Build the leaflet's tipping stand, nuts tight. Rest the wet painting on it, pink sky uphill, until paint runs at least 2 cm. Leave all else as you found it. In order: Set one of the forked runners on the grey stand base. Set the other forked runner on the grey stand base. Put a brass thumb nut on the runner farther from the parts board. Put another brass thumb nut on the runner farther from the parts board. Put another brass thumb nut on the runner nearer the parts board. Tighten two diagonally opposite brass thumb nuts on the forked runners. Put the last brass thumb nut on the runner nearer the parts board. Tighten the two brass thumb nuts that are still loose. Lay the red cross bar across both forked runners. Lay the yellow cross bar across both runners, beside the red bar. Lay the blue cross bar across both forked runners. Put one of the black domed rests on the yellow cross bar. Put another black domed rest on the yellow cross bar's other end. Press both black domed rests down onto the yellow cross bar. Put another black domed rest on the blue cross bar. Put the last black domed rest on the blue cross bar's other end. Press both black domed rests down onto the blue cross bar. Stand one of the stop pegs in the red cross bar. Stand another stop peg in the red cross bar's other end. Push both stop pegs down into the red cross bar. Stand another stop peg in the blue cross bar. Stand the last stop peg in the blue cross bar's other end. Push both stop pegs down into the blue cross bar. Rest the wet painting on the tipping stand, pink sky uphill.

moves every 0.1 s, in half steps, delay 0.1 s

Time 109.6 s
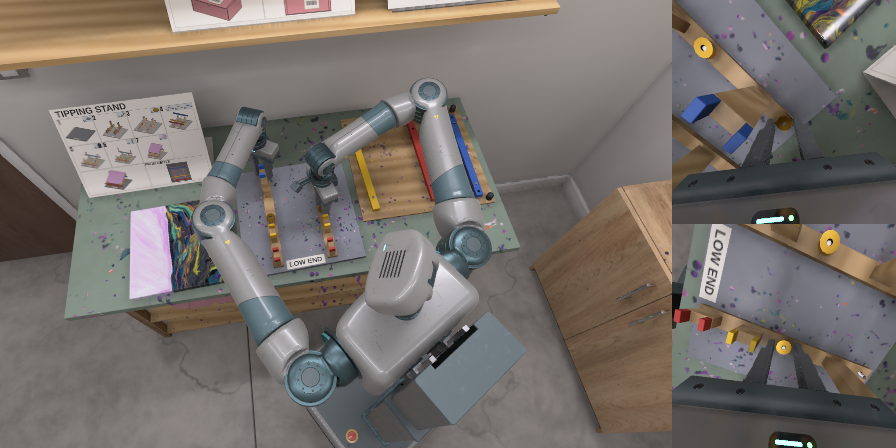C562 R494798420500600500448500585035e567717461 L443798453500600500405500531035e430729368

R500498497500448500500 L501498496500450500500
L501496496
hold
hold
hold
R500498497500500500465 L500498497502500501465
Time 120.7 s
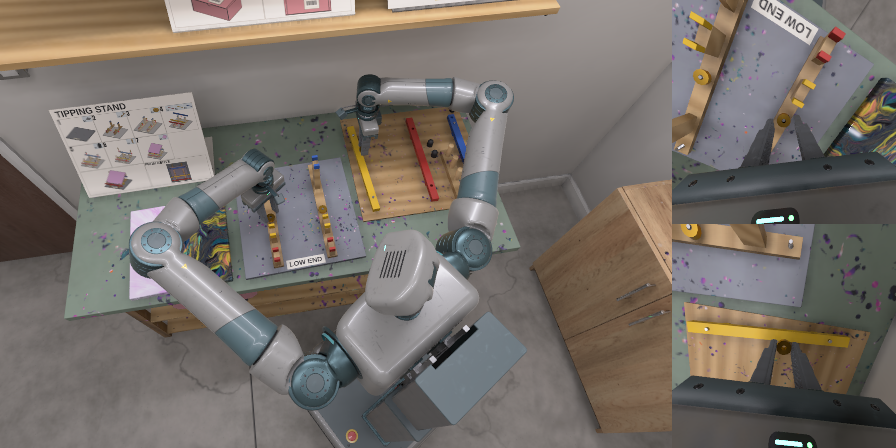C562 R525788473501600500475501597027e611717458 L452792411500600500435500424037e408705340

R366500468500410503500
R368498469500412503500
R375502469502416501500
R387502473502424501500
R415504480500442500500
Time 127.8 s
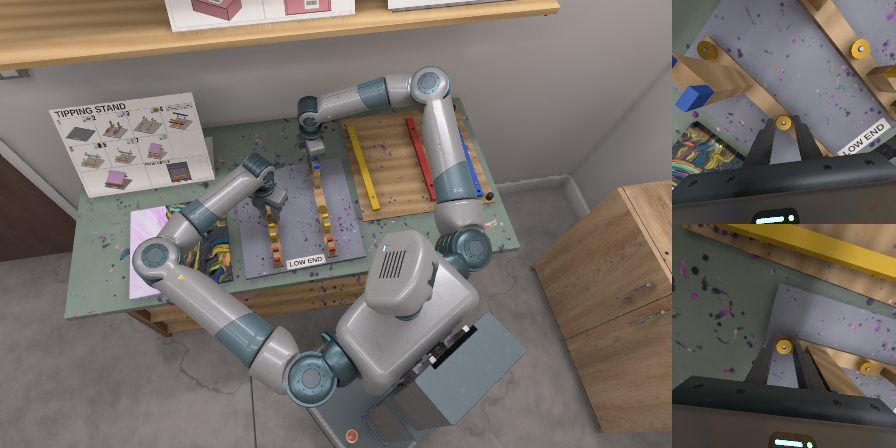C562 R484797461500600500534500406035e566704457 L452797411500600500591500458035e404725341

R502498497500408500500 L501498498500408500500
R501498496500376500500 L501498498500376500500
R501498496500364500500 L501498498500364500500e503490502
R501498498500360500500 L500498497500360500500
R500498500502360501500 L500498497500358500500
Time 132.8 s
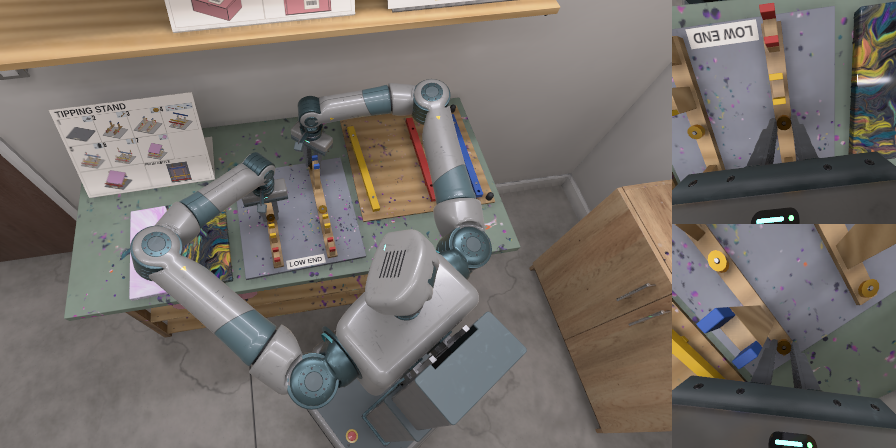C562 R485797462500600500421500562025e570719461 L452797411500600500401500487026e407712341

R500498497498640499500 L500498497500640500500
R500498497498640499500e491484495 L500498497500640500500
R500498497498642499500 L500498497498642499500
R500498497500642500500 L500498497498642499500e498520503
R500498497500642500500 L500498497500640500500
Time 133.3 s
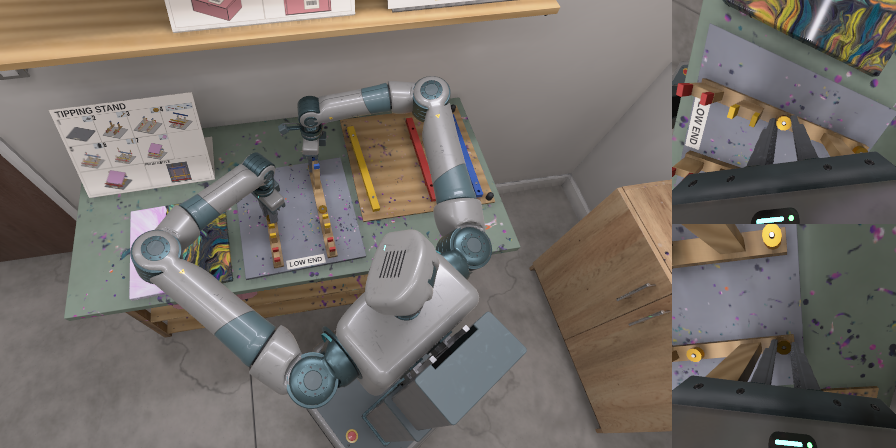C562 R485797461500600500514500599025e569716461 L452797411500600500439500579026e405717341

R500498497500642500500 L500498497500640500500
R500498497500642500500 L500498497500640500500e499520504
R500498497500642500500 L500498497500642500500
R500498497500642500500e489482494 L501498498500642500500e500514503
R500498497500642500500 L501498498500642500500
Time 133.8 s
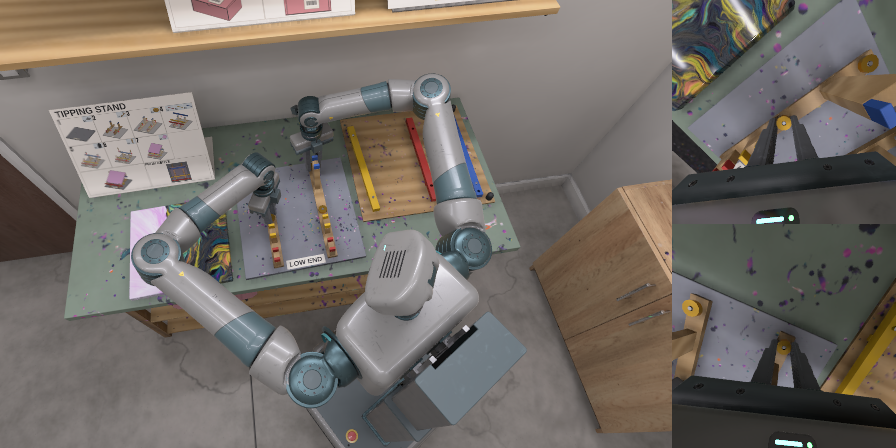C562 R485797461500600500593500537025e569713460 L452797411500600500537500593026e404720341

R500498497500642500500 L501498498500640500500
R500498497500640500500 L501498498500640500500e497518500
R500498497500640500500 L501498498500640500500
R500498497500642500500e486478492 L501498498500642500500e499512502
R500498497498638499500 L501498498500636500500
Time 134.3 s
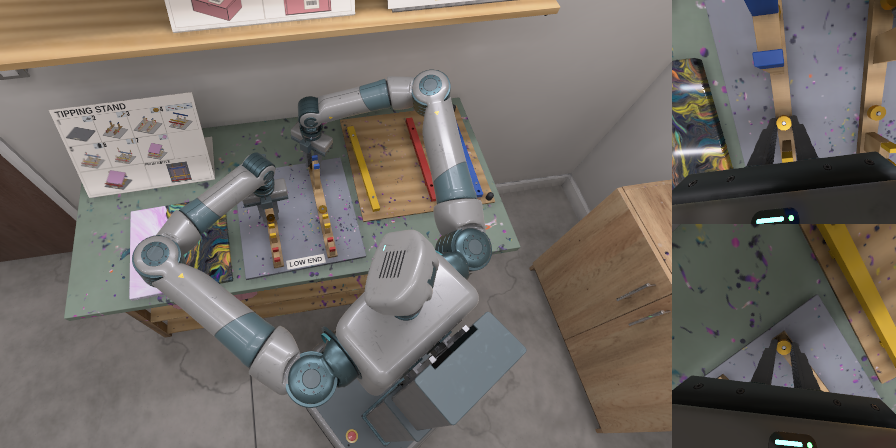C562 R485797461500600500579500438025e568708459 L452797411500600500599500515026e404723341

R500498497500600500500 L501498498500600500500
R500496497500554500500
hold
hold
hold
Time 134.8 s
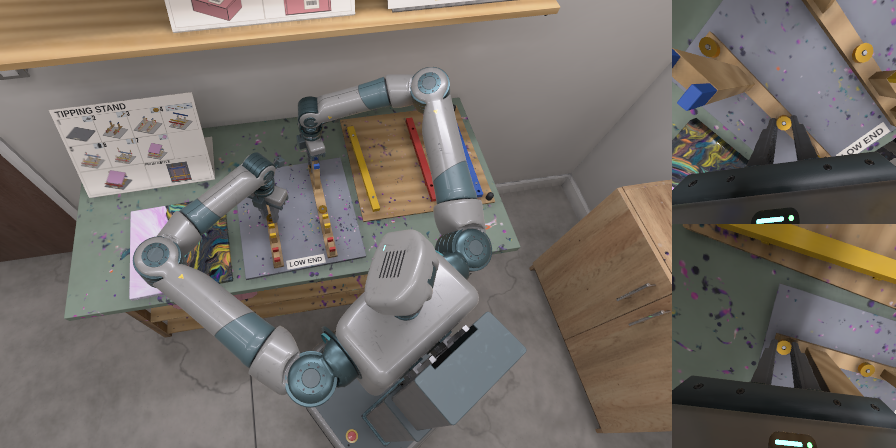C562 R485797461500600500535500406025e566705457 L452797411500600500592500462026e404725341

hold
R500496497500500500510 L501498498501500498510
L501498498501500498509
hold
L500500497500500500500
R501500498500480500500 L500498497500480500500
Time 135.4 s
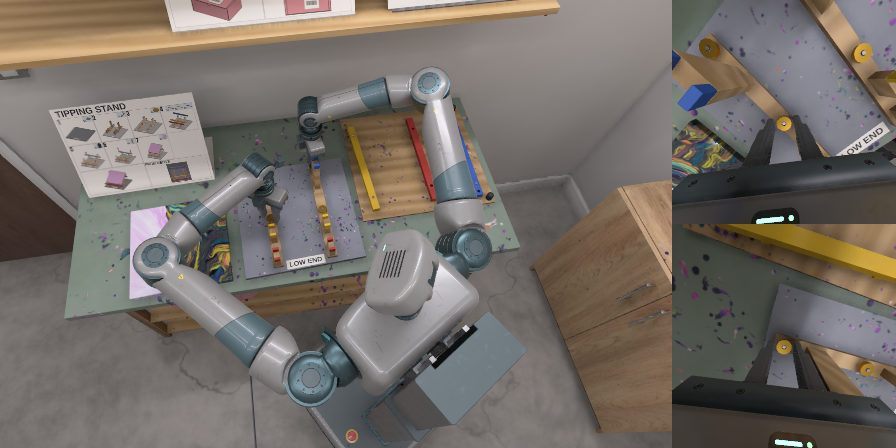C562 R485797461500600500535500406035e566705457 L452797411500600500592500461035e404725341

R501500498500436500500 L500498497500436500500e503492502
R501498498500394500500 L501498498500394500500
R502498497500370500500e500524507 L501498498500370500500
R501498498500360500500 L501498498500362500500
R501498498500358500500 L500498497500360500500e503488502
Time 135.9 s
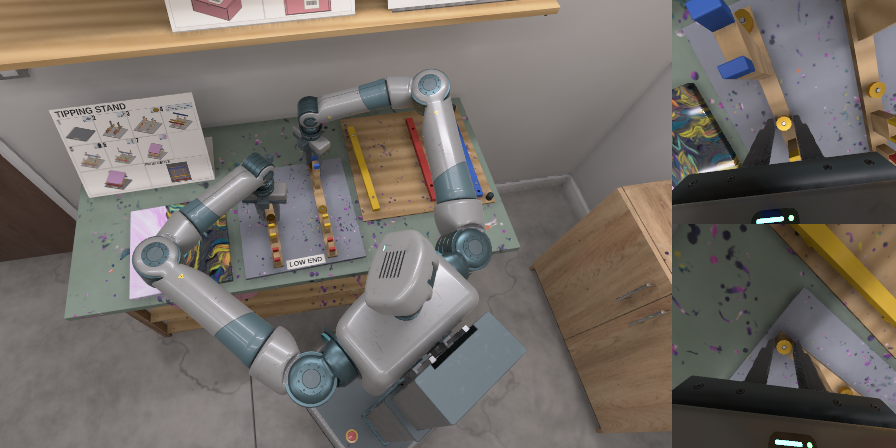C562 R485797461500600500576500435035e567708458 L452797411500600500599500510035e404724341

R500498497500358500500 L500498497500360500500
R501498498500358500500 L500498497500360500500
R501498498500358500500 L502498497500358500500e505488504
R501498498500360500500 L501498496499358502500
R500498497502360501500e499516504 L500498497499360502500e508484503
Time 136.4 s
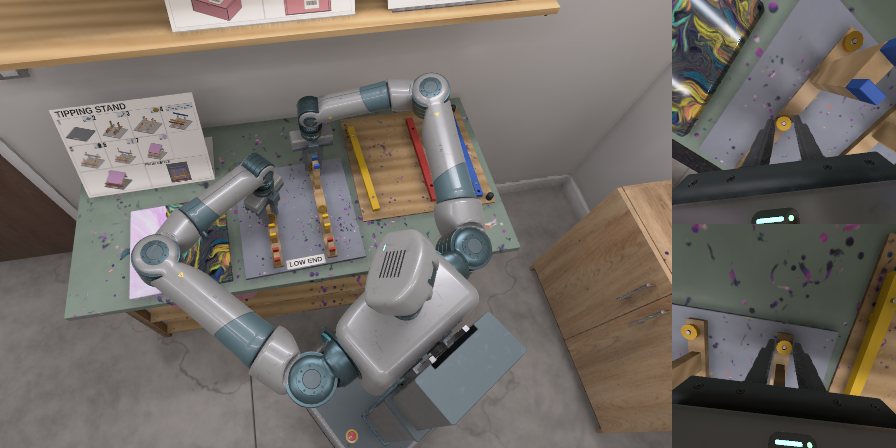C562 R485797461500600500594500533035e568712460 L452797411500600500542500591035e404721341

R500498497499358502500 L501498498500360500500
R501498496500358500500 L501498498500360500500e504484501
R501498498500358500500 L500498497500358500500
R501498498500358500500 L500498497500358500500
R501498498500358500500e498516503 L500498497500360500500e506482502
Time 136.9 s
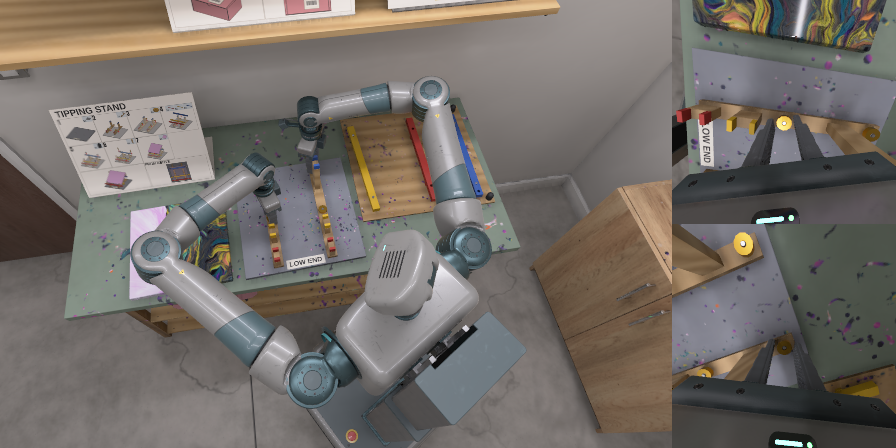C562 R485797461500600500518500598035e569716461 L452797411500600500442500582035e405717341

R501498498500360500500 L501498498500360500500
R500498497499360502500 L501498498500360500500
R500498497499358502500e498516503 L501498498500358500500e509480505
R501498498500358500500 L500498497500360500500
R501498498500358500500 L500498497500360500500
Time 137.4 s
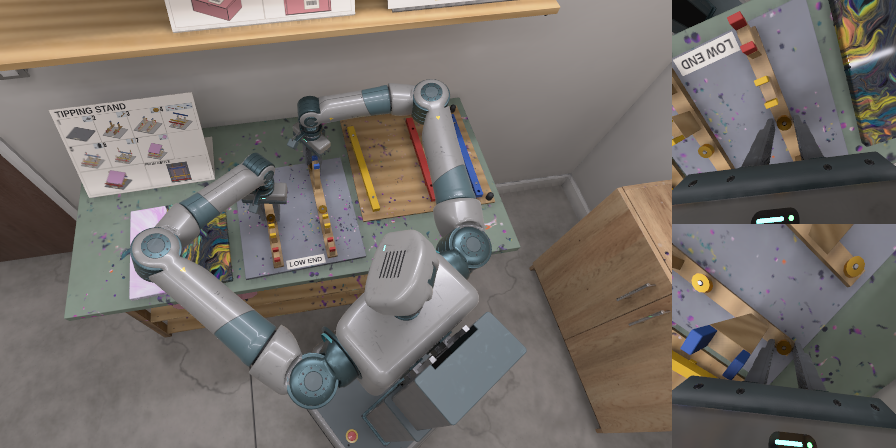C562 R485797461500600500424500565035e569719461 L452797411500600500400500491035e406713341

R500498497500358500500 L500498497500360500500e511480506
R500498497500358500500 L500498497500358500500
R500498497502358501500e494510501 L501498498500358500500e512474504
R501498498502360501500 L500498497500360500500
R501498498500360500500 L501496498500360500500
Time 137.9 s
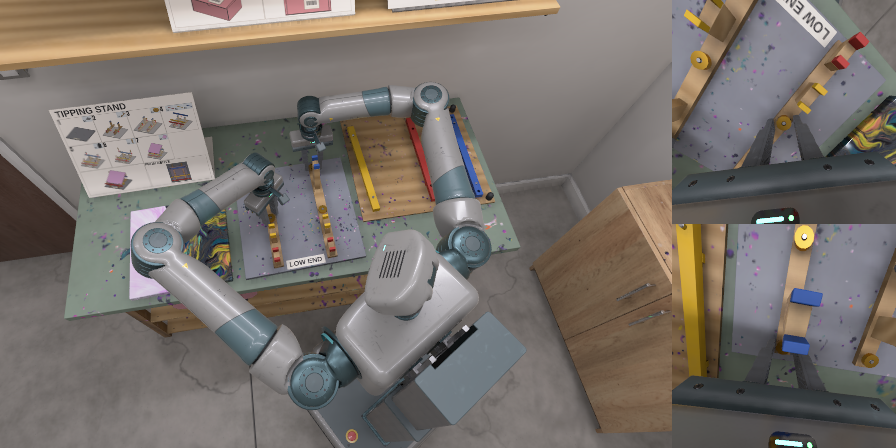C562 R485797461500600500406500466035e570722462 L452797411500600500458500409035e408707341

R501498498500358500500 L500498497500360500500e515472504
R500498497500368500500 L501498498500370500500
R500498497500410500500 L500498497500410500500
R501498496500454500500 L501498498502454501500
hold
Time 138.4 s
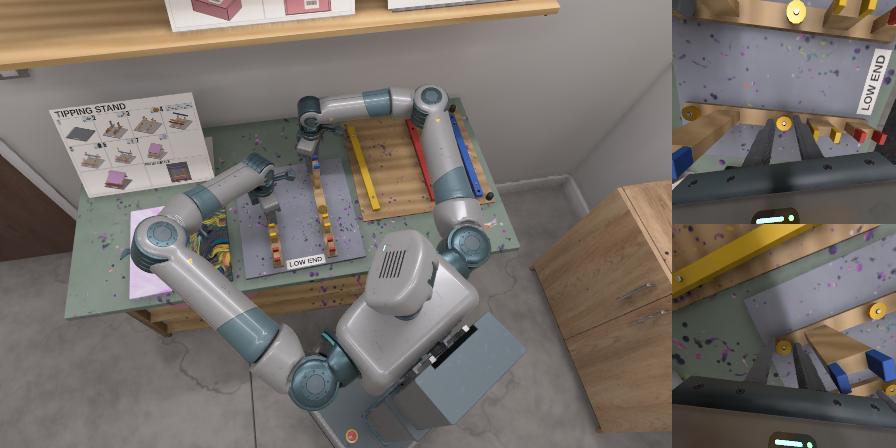C562 R485797461500600500474500403035e570725462 L452797411500600500549500413035e411701342

hold
L500498497500500500500
R501498498502500501465 L500498497500500500465
hold
hold
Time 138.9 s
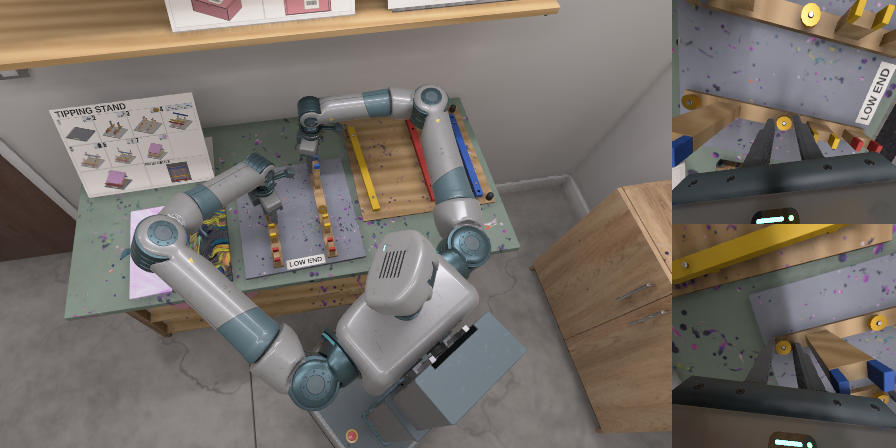C562 R485797461500600500481500402027e570725462 L452797411500600500555500417034e411701342

hold
hold
R500496497501530498500e491494498 L500498497500530500500
R500496497501574498500 L500500497500574500500
R500498497500614500500e494488498 L500500497500612500500
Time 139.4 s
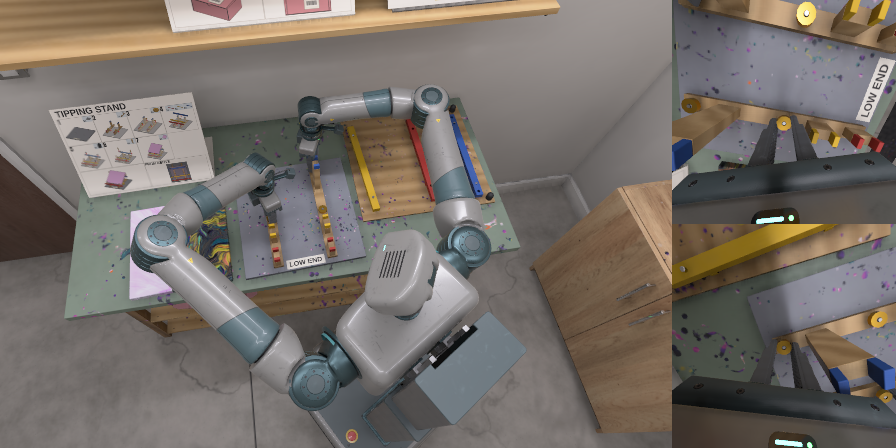C562 R485797461500600500472500404026e570725462 L452797411500600500548500412025e411701342

R500498497500634500500 L500500497500632500500
R500498497500640500500 L500500497500640500500e487534500
R500498497500640500500 L500500497498640499500
R500498497500640500500 L500500497498640499500
R500498497500642500500e492488497 L500500497500640500500e492530501
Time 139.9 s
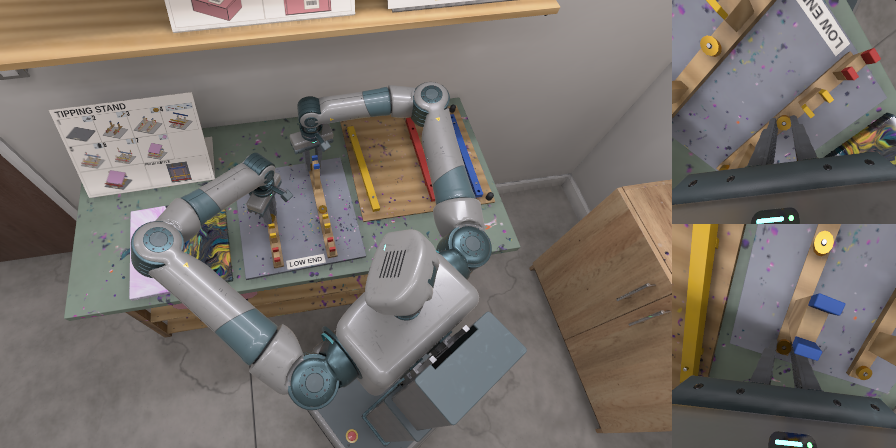C562 R485797462500600500405500470026e570722462 L452797411500600500454500411025e408707341

R500498497500642500500 L500500497500642500500
R500498497500642500500 L500500497500642500500
R500498497500642500500 L500500497500642500500e493528502
R500498497500642500500 L500500497500640500500
R500498497500642500500e492486497 L500500497500640500500e496520502
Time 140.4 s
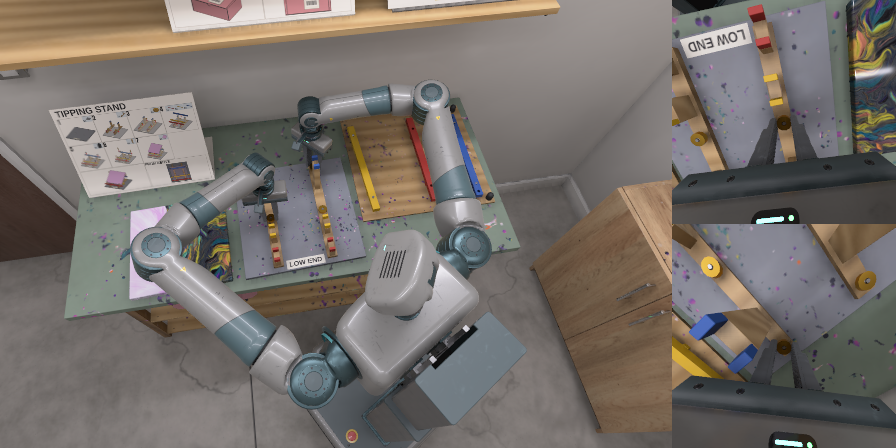C562 R485797462500600500426500568026e569720461 L452797411500600500400500495025e406713341

R500498497500642500500 L500500497500640500500
R500498497500642500500 L500500497500642500500
R500498497500640500500 L500500497500642500500e496522502
R500498497500640500500 L500500497500642500500
R500498497500642500500e494482495 L500500497500640500500
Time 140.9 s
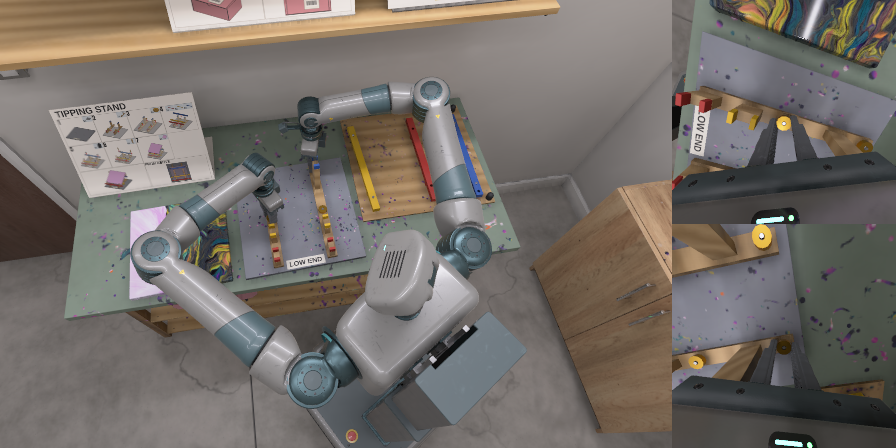C562 R485797461500600500522500598026e569717461 L452797411500600500446500584025e405717341

R500496497500642500500 L500500497500640500500
R500496497500642500500 L500500497500642500500e499520504
R500496497500642500500 L500500497500642500500
R500498497500642500500 L500500497500642500500e499514502
R500498497500642500500 L500500497500640500500
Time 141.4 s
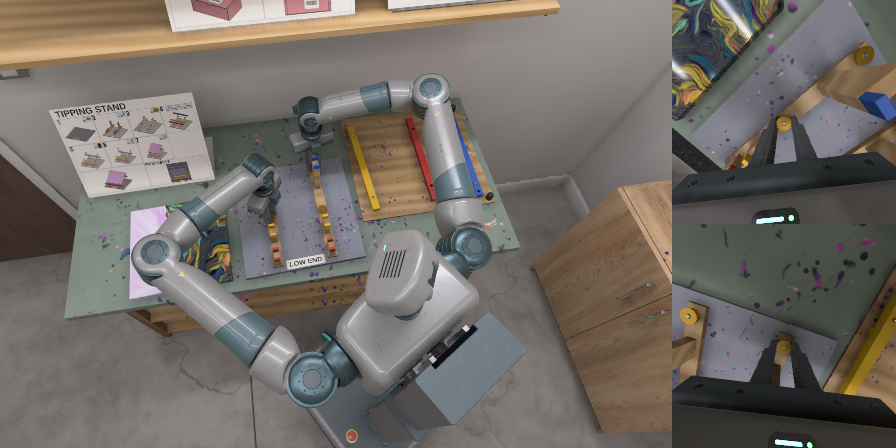C562 R485797461500600500596500530026e568713460 L452797411500600500545500589025e404721341

R500498497500642500500e492482494 L500500497500640500500
R500498497500642500500 L501500498500640500500
R500498497500640500500 L501500498500642500500e499514502
R500498497500640500500 L501500498500642500500
R500498497500624500500 L501500498500624500500
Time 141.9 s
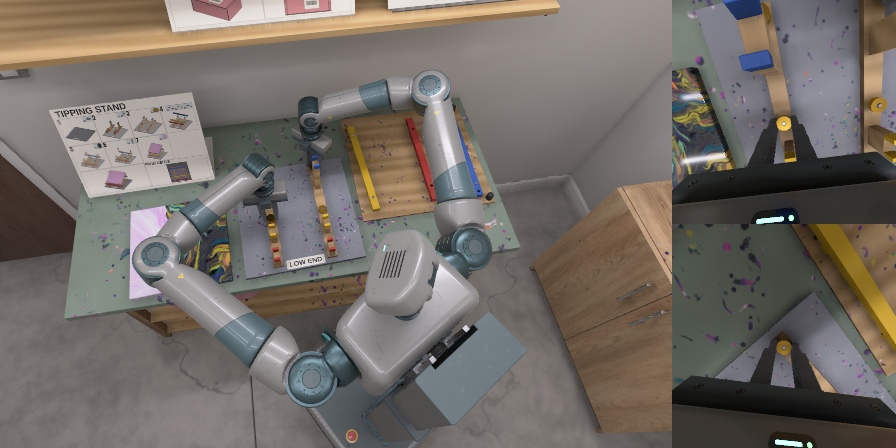C562 R485798461500600500573500432026e567708459 L452797411500600500600500506025e404724341

R500496497500582500500 L501500498500580500500
L501500498500538500500
hold
hold
hold
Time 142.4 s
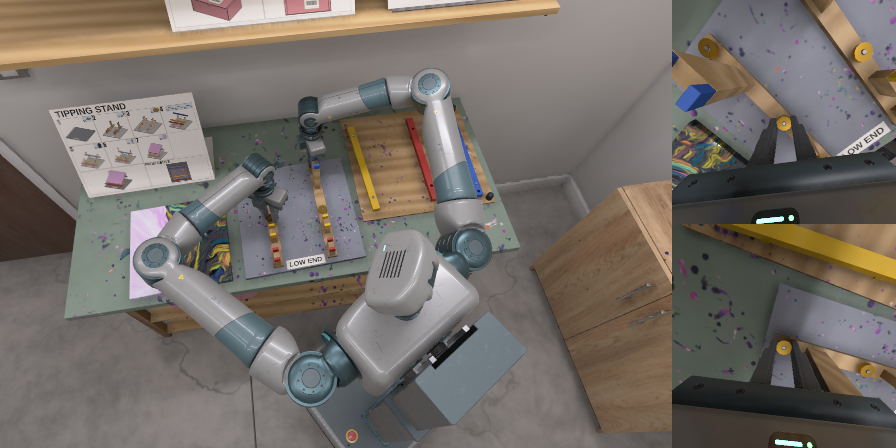C562 R485798461500600500535500406026e567706458 L452797411500600500592500461025e404726341

R500496497500500500510 L500500497500500500510
R500496497500500500509
hold
L501496498
R501500498500498500500e491498498 L501496498500496500500
R501500498500464500500 L501496498500462500500
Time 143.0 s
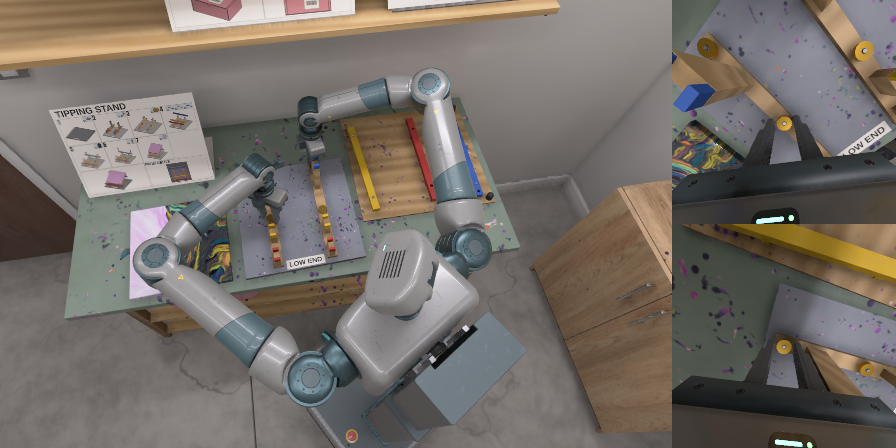C562 R484797461500600500535500406035e567706458 L452797411500600500592500460035e404726341

R501498498500418500500 L501498498500418500500e503492502
R502498497500380500500 L501498498500382500500
R501498498502364501500 L501498498500366500500
R501498498502360501500 L501498498500360500500e503490502
R501498498500360500500 L500500497500358500500
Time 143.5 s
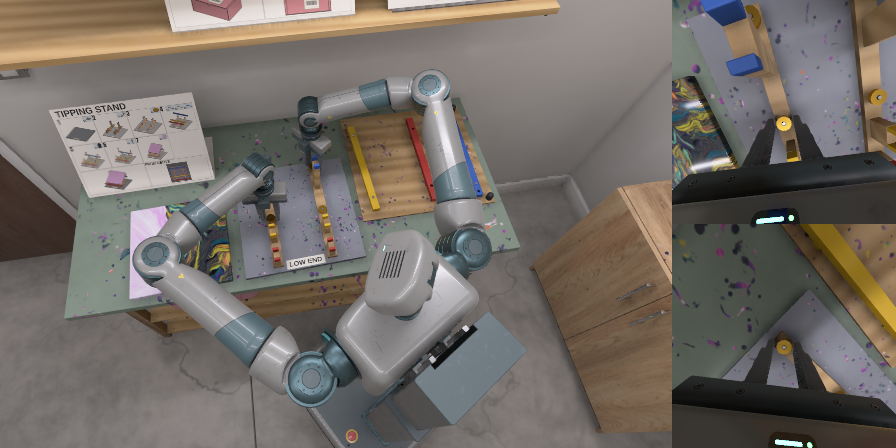C562 R485797461500600500581500442035e567708459 L452797411500600500598500518035e404724341

R500498497500360500500e496520505 L500498497500358500500e503484502
R500498497500358500500 L500498497500360500500
R500498497500358500500 L500498497500360500500
R501498498502358501500 L501498496499360502500e505488504
R501498498500358500500 L500498497499358502500
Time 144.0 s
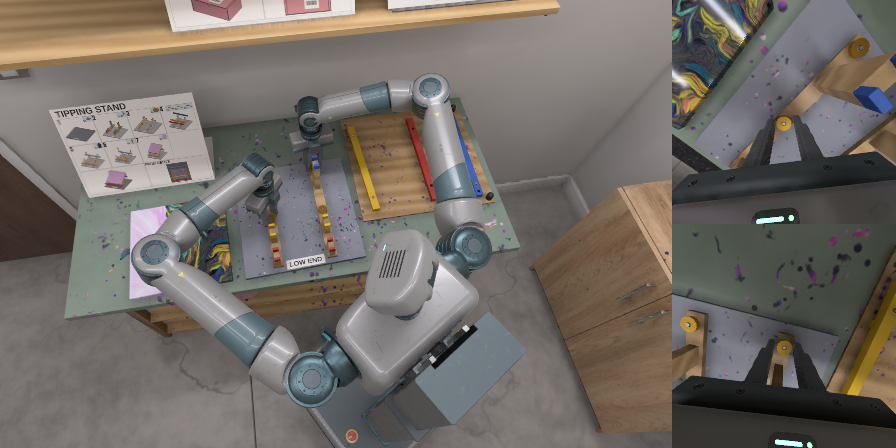C562 R485797461500600500591500541035e568713460 L452797411501600500534500594035e404721341

R501498498499358502500e498518503 L501498498500358500500e506482505
R501498498500360500500 L501498498500358500500
R501498498500360500500 L500498497500360500500
R501498496500358500500 L501498496500360500500e506484502
R500498497500358500500 L500498497500360500500
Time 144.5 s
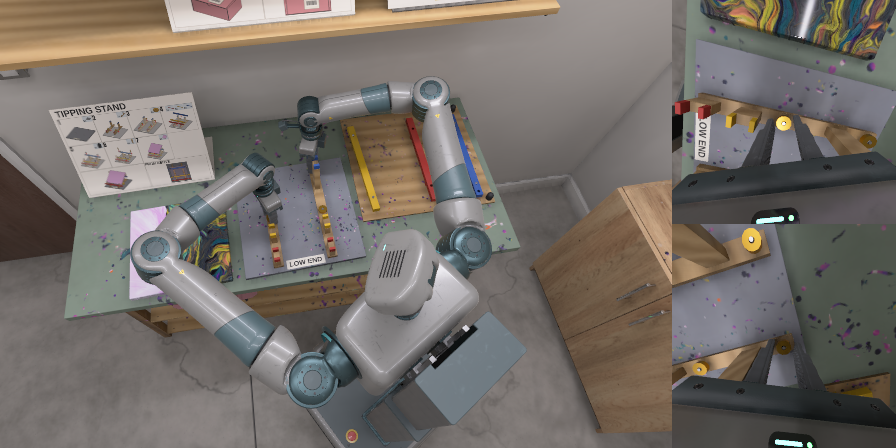C562 R485797462500600500510500599035e569716461 L452797411500600500436500577035e405717341

R501498498499358502500e496514502 L501498498500358500500
R501498498499360502500 L501498498500358500500
R501498498500360500500 L501498498500358500500e508480503
R500498497502358501500 L500498497500360500500
R500498497500358500500 L500498497500360500500
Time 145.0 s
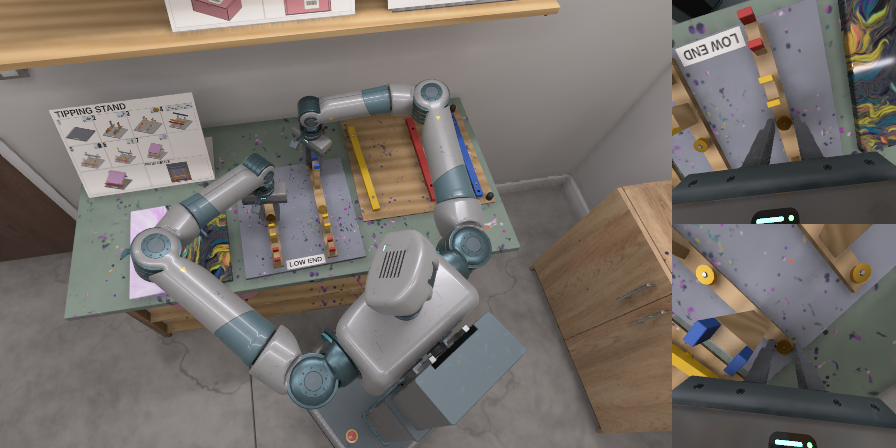C562 R485797462500600500419500558035e569719461 L452797411500600500402500482035e406713341

R500498497500358500500 L500498497500360500500e511478506
R500498497500358500500 L501498498500358500500
R501498498500358500500e494510501 L501498498500358500500
R501498498500360500500 L500498497500358500500
R501498498502360501500 L500496497500360500500e512476504
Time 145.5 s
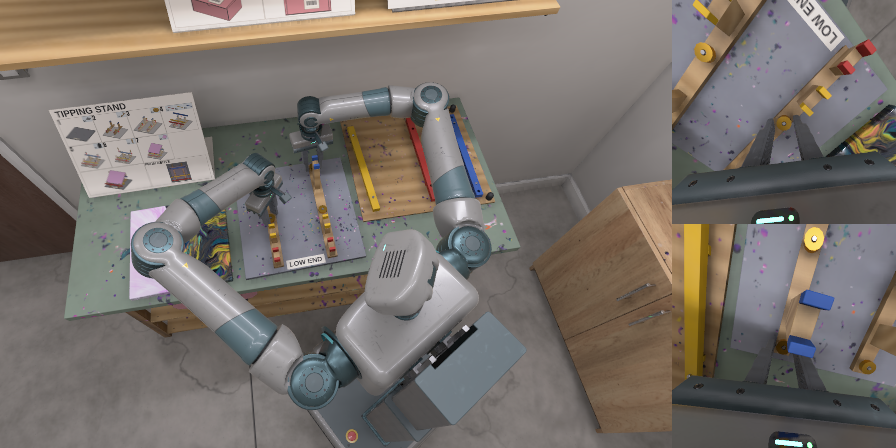C562 R485797461500600500409500458035e570723462 L452797411500600500466500406035e408708341

R500498497502358501500 L500498497500360500500
R500498497500384500500 L501498498500384500500e514476505
R500498497500428500500 L501498498500428500500
hold
L500498497
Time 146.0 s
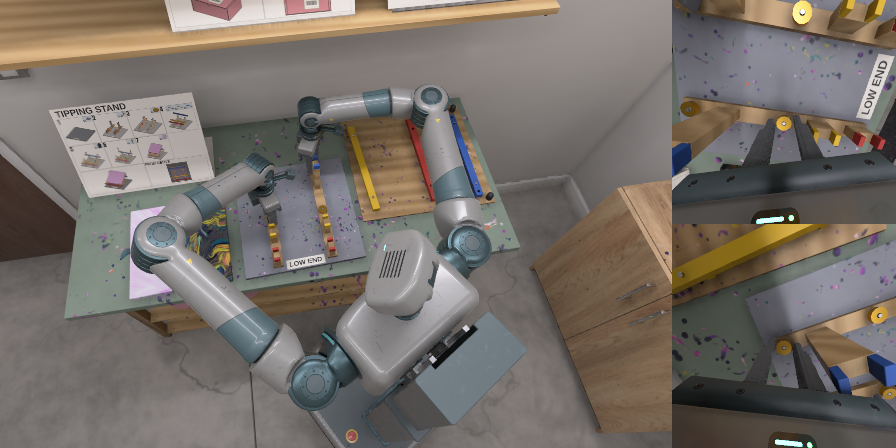C562 R485798461500600500476500403035e570724462 L452797411500600500552500415035e411702342

hold
hold
R501498498500500500465 L500498497500500500465
hold
hold
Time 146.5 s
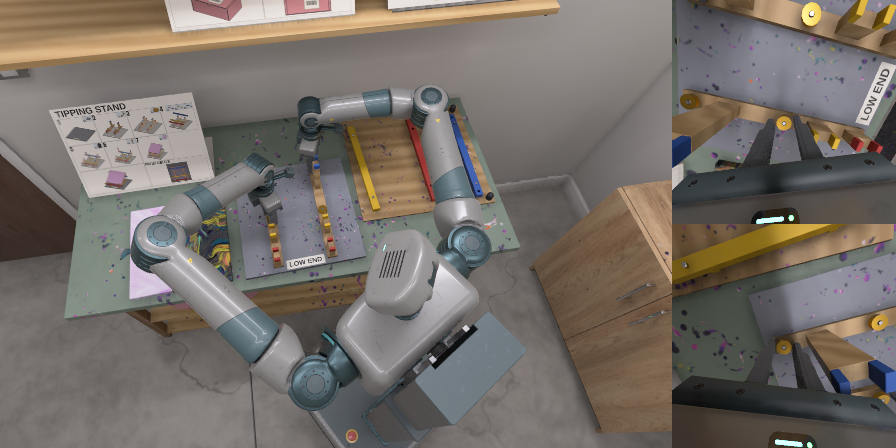C562 R485797461500600500480500402027e570725462 L452797411500600500556500417030e411702342

hold
R501498498500508500500 L501498498500508500500
R501498498500546500500 L501498498500546500500
R501498498500592500500e494492498 L501498498500590500500e490524500
R501498498500624500500 L501498498501622498500
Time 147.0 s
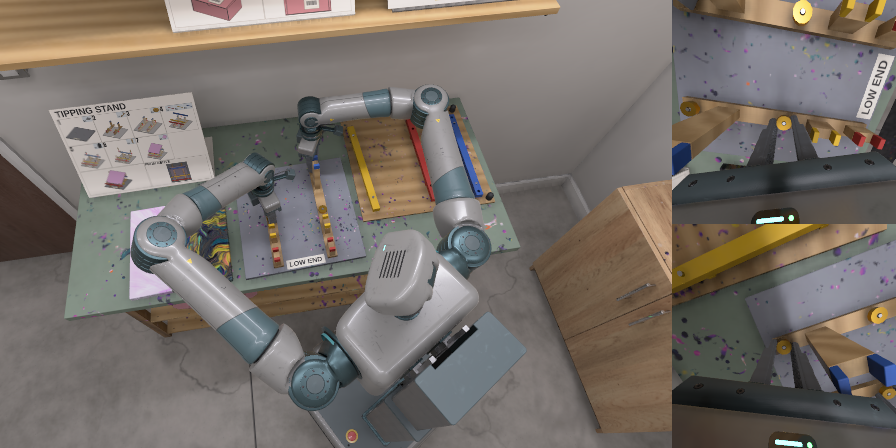C562 R485797461500600500466500406027e570725462 L452797411500600499543500410027e411702342

R501498498500636500500 L501498498501636498500e487530497
R501498498500640500500 L501498498501640498500
R501498498500640500500e490488497 L502498497500642500500
R500498497498642499500 L502498497500642500500
R500498497498642499500 L501498496500642500500e492528501
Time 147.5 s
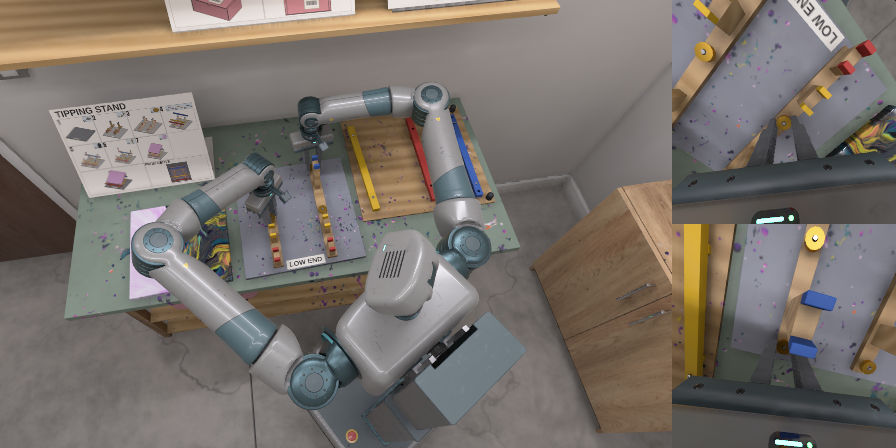C562 R485798462500600500403500478027e570722462 L452797411500600500447500415027e408708341

R500498497500642500500 L501498496501640498500
R500498497501642498500 L501498496501640498500
R500498497501642498500 L501498496500640500500e493524500
R500498497501640498500 L500498497500642500500
R500498497500640500500e492486497 L500498497500642500500
